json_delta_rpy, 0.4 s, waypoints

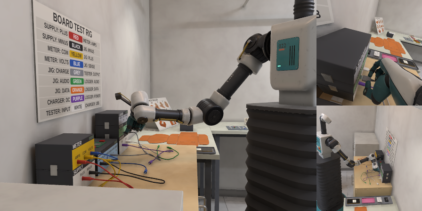R 460 -546 965, 29 -33 -90, -65 -76 7, 4, tips 18 32 107, 19 58 109, 7 45 63, -10 43 56, -22 42 51. Base. Camera 892 623 1198, -45 -89 -8, -89 45 -1

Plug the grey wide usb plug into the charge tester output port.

{"arm": {"position": {"x": 4.5, "y": -1.7, "z": -0.6}, "grip": 0.00, "thumb": {"thumb_x": 0.0, "thumb_y": 9.0, "thumb_z": -5.0}, "index": {"index_x": 1.0, "index_y": -11.0, "index_z": -7.0}, "middle": {"middle_x": 0.0, "middle_y": 0.0, "middle_z": 1.0}, "ring": {"ring_x": -1.0, "ring_y": 0.0, "ring_z": 0.2}, "little": {"little_x": 0.6, "little_y": -0.6, "little_z": 0.1}}, "base": {"forward": 0.1, "left": -0.1, "turn_left": 0.0}}
